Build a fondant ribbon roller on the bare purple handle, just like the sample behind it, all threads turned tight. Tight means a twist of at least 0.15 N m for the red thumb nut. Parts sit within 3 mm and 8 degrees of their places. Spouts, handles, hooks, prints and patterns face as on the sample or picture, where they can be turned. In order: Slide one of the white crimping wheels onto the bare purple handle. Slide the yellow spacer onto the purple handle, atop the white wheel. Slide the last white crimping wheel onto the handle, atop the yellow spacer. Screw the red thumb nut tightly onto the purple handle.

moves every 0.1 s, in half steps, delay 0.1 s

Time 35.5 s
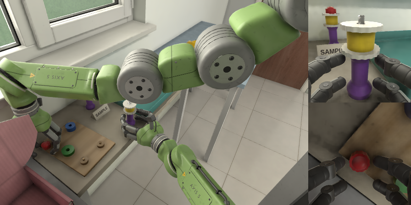C540 R424635341502600494597500523035t518474647i518525646m482526647r482474647e499563340 L488632376437510577577500564037t518527647i518473647m482473647r482527647e554595261

Rt500505500m500495500r500505500
Rt500505500i500495500m500494500r500505500 Lt500494500i500505500m500505500r500495500
Rt500505500i500495500m500494500r500505500 Lt500494500i500505500m500505500r500495500
Ri500495500r500504500 Lt500494500i500505500m500505500r500495500
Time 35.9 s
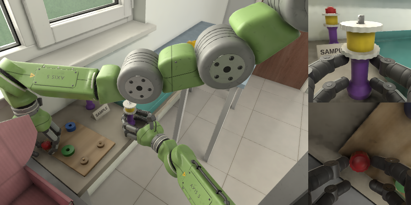C540 R424634341502600494597500523026t518480647i518522647m482520647r482480647e499563340 L488632376437510577577500564024t518519647i518479647m482478647r482522647e554595261

Rt500506498i500491497m500491497r500508497 Lt500499500i500505500m500500499r500501500
Rt500518492i500472488m500475488r500525488 Lt500492497i500510497m500511497r500490497
Rt500528485i500459476m500464477r500537477 Lt500479490i500528486m500530486r500470486
Rt500525487i500464480m500474484r500526484 Lt500468482i500540475m500543475r500457474
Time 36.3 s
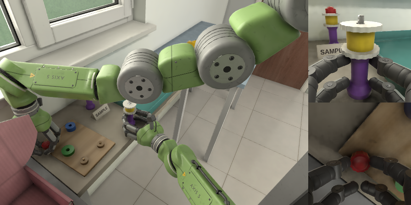C540 R424635341502600494597500523021t518483646i518519646m482505642r482494642e499563340 L488632376437510577577500564019t518517647i518482647m482480646r482520647e554595261

R504496498t500524489i500466483m500480489r500520490 Lt500470483
R504486498t500522490i500468485m500483491r500517491 Lt500470483i500540475
R502474499t500521491i500469486m500484492r500516492 Lt500469482i500542473m500543473r500458474
R499456498t500519492i500471487m500485493r500515493 Lt500468481i500544471m500545471r500456472
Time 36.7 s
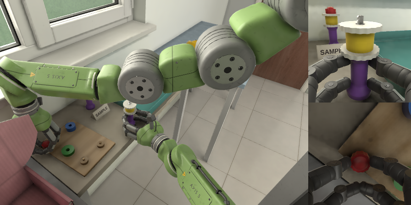C540 R424633341501600494597500523020t518483646i518519646m482505642r482495642e500563340 L488632376437510577577500564017t518516646i518483646m482481646r482518646e554595261

R502440499t500518493i500473488m500487494r500513494 Lt501467480i500544470m500546470r500456471
R504418498t500517494i500475490m500488495r500511495
R510404502500496500500t500515494i500477491m500490495r500509496
R529408511500488500500t500514495i500480493m500493497r500507497
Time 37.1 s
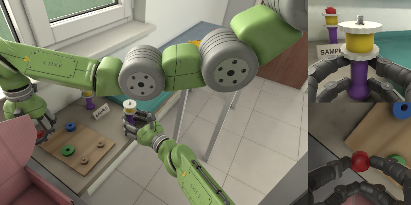C540 R424619341501600494597500523021t518483647i518519646m482505643r482494642e500561340 L488632376437510577577500564017t518515646i518483646m482481646r482518646e554595261

R552424523499480498500t500511495i500483494m500496498r500504498
R576454534499474498500t500509497i500486496m500499500r500501500
R591480543501470497500t500507497i500488496m500501500r500499500
R597498547501468497500i500489496
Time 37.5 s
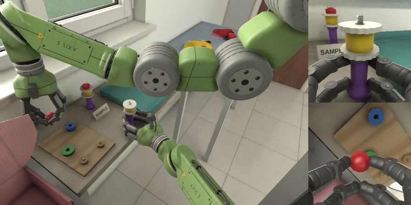C540 R436606347501600494593501538022t518482647i518520647m482506643r482493643e508559342 L488632376437510577577500564017t518515646i518483646m482481646r482518646e554595261

R597502547501468497500t500507498i500489497m500501501r500499501
R596504545501468497500t500509497i500487496m500499500r500501500
R596504545501468497500t500512496i500483494m500494498r500506498
R597506547501468497500t500511496i500484495m500495498r500505498
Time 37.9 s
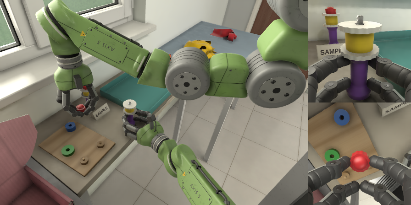C540 R456606357502600495582501558022t518482647i518520647m482507644r482492644e526563344 L488632376437510577577500564017t518515646i518483646m482481646r482518646e554595261

R599504546501468497500t500509497i500486495m500498499r500502499
R599504546501468497500t500507497i500489496m500501500r500499500
R596504545501470497500t500506498i500491497m500503501r500497501e566506495
R586504541500478496500t500505498i500492498m500503501r500496501e552516495
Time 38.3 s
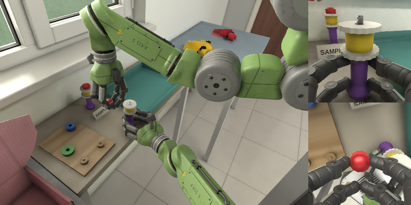C540 R477606367503600496566501575022t518482647i518520647m482507644r482492643e543563344 L488632376437510577577500564017t518515646i518483646m482481646r482518646e554595261

R572504534500486496500t500507498i500490497m500501500r500499500e541516495 Le500502500
R552504523499492498500t500509497i500487496m500497499r500503499
R532502514t500511496i500484494m500494497r500507497
R516500506t500511496m500494497
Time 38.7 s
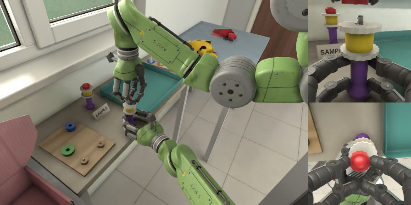C540 R490607374504600496559501581022t518482647i518520647m482508644r482492644e553566342 L488632376437510577577500564017t518515646i518483646m482481646r482518646e554596261

Ri500485495m500497499r500503499
Rt500510496i500486495m500498499r500502499
Rt500509497i500487496m500499500r500501500
R503500497i500488496
R500504496r500501500
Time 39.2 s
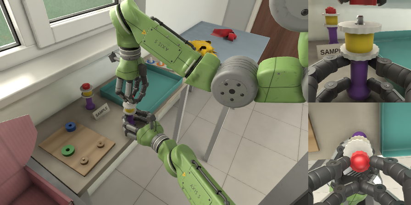C540 R491607375505600496559500581022t518482647i518520647m482507643r482493643e554565342 L488632376437510577577500564017t518515646i518483646m482481646r482518646e554596261

R499508494t500508497m500499500
R498510496r500500499
R501514497i500489497m500500499r500499500
R501514497t500507498m500501500
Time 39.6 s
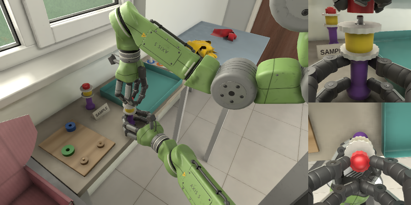C540 R491609374505600496559500581022t518482647i518520647m482507644r482492643e554567342 L488632376437510577577500564017t518515646i518483646m482481646r482518646e554596261

R501510497t500508497i500489496m500500499r500501500
Rt500510497i500486495m500497499r500503499
Rr500504499
Rt500511496i500484494m500495498r500505498
Ri500485495m500496499r500504499
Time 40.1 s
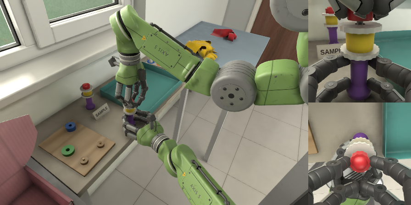C540 R490611374504600496559500581022t518482647i518520646m482506643r482493643e554568342 L488632376437510577577500564017t518515646i518483646m482481646r482518646e554596261

R501502497500504500500t500509497i500487496m500499500r500501500 Li500545469r500456472
R500502496500524500500t500508497i500488496
R498502495500550500500i500489497m500501500r500499500
R492502492500582500500t500507498i500490497m500501500r500498500e496506502
R490504491499606498500m500501500e496502502
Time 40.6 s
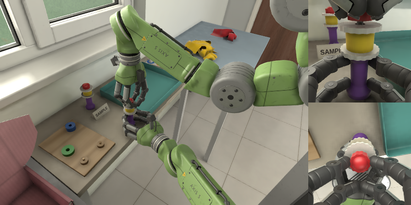C540 R490611373503600496578501563022t518482647i518520646m482507644r482492644e554570342 L488632376437510577577500564017t518515646i518483646m482481646r482518646e554596261

R486502493499616498500i500489497m500499500r500501500e496504502
R486502497500618500500t500509497i500487496m500497499r500503499e498506501
R486502502500620500500t500510496i500486495r500504498e498508501 Le500500500
R486502504500620500500i500487496r500502499e496512502 Le500498500
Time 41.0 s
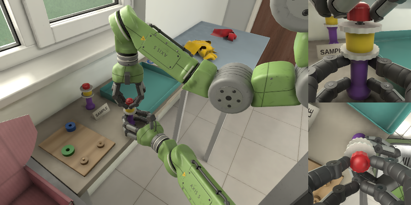C540 R487611373499600495600500495022t518482647i518520647m482507643r482492644e553570342 L488632376437510577577500564017t518515646i518483646m482481646r482518646e554596261

R490502507500620500500t500509497m500499499e496514502
R491502510500620500500e495520502 Le500500500
R495502513500618500500i500486496m500498499r500502499e496516502
R497502514501618502500t500510497m500497499r500503499e496516502 Le500498500
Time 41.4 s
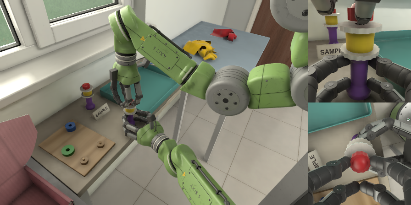C540 R484611375495600498551501414022t518482647i518520647m482507643r482493643e552574343 L488632376437510577577500564017t518515646i518483646m482481646r482518646e554596261

R500502515501620502500i500485495e498512501
R504502514500622500500e496510502 Le500498500
R508502514500620500500i500486495m500498499r500502499e498504501
R510502513500620500500t501508497i500488496m500499500r500501500e502500499
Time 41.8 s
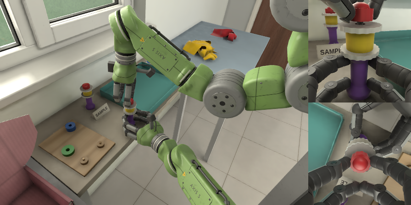C540 R483611378495600502477501403022t518482647i518520647m482506643r482493643e551575343 L488632376437510577577500564017t518515646i518483646m482481646r482518646e554595261

R513502510501620502500t501507497m500501500r500499500e504496498
R516502506501620502500i500489497e505496498
R519502503500618500500t500507498m500501500r500499500e505492498
R518502501500618500500t500510497i500486496m500497499r500503499e505492498
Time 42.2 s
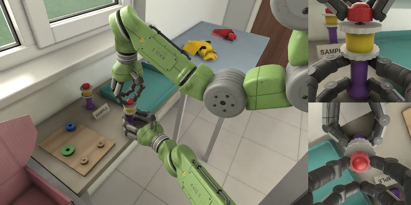C540 R486611380498600506411500455022t519482646i518520646m482507643r482492643e552574343 L488632376437510577577500564017t518515646i518483646m482481646r482518646e554595261

R519502498500620500500t500514495i500480493m500491496r500509496e507488497 Le501504497
R519502494500620500500e507484497
R517502488500620500500t500512495i500482493m500494497r500506497e507488497
R514502487500620500500t500511496i500484495m500497499r500503499e505494498
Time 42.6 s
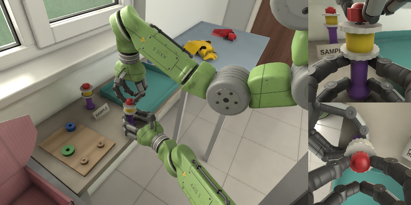C540 R489611380503600505408500539021t519483647i518520646m482506643r482494643e553572343 L488632376437510577577500564017t518515646i518483646m482481646r482518646e554595261

R511502486500620500500t500509496i500486495m500498499r500502499e502500499
R509502485502616499500t500509497i500486496m500499500r500501500
R504502485502596499500i500487496
R503502488500568500500t500511496i500485495m500496498r500504498
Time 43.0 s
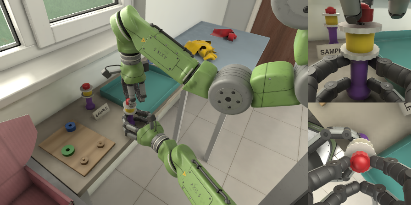C540 R491611377506600502479500598022t518482646i518520646m482507643r482493643e553572343 L488632376437510577577500564017t518515646i518483646m482481646r482518646e554595262

R503502492499538498500
hold
R501502497500502500500m500497499r500503499
R502502499
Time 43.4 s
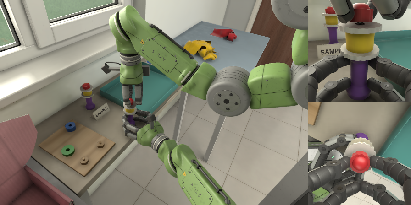C540 R492611376506600500503500600021t518482646i518520646m482506643r482493643e553573343 L488632376437510577577500564017t518515646i518483646m482481646r482518646e554595262

hold
Rt500508497i500488496
R502502499499496498500t500503499i500496499m500499499r500501499
R502502499499492498500t500499500i500501500m500501500r500499500
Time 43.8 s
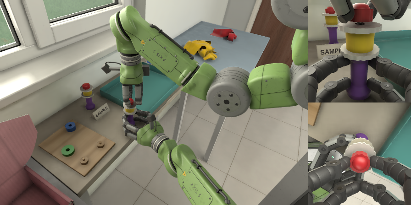C540 R491611376506600500502500600022t518482646i518520646m482506643r482493643e553573343 L488632376437510577577500564017t518515646i518483646m482481646r482518646e554595262

R502502499500492500500t500499500i500501500
R502502499500488500500t500498500i500502500m500502500r500498500
R501498502500472500500t500498500i500502500m500503500r500497500
R501498506500448500500t500494500i500505500m500509501r500491501
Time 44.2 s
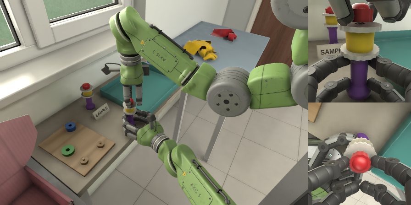C540 R492612377506600500494500600026t518480647i518522647m482508643r482492643e553573343 L488632376437510577577500564017t518515646i518483646m482481646r482518646e554595262

R498498512500420500500i500507500m500514502r500487502
R497498512500396500500i500504500m500513503r500487503
R494498511500386500500i500501500m500510502r500491502e504482498
R491498510500384500500i500498500r500495501e504478498 Le501504497
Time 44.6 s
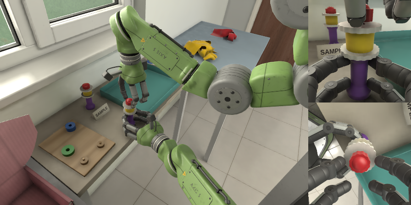C540 R491612379505600504435500576037t518475647i518528647m482521645r482479646e553571343 L488632376437510577577500564017t518515646i518483646m482481646r482518646e554595262

R486498508500384500500m500503501r500497501e500486500 Lt500468481i500545467m500546469r500457472
R485498505500384500500e498498501
R482496499501384502500e498502501
R485498496500384500500e498500501
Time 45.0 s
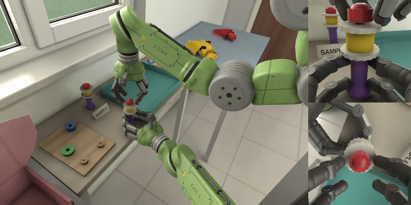C540 R487612381501600506400501501036t518474647i518526647m482525647r482475647e553568343 L488632376437510577577500564016t518516646i518483646m482481646r482518646e554595261

R486498493500382500500e498500501
R487498490500382500500e498502501
R489498485500384500500e502500499
R493498484500384500500e502502499
